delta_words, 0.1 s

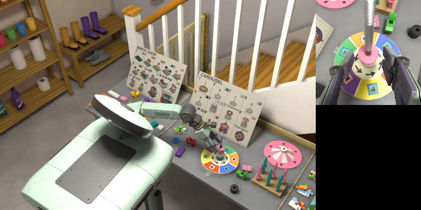R 223 1323 1124, 60 77 -21, -33 0 -94, 52. Base. Camera 1448, -4 67 74, 100 6 0

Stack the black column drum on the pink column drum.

R left 19 up 34 away 7 cw 1 open 8
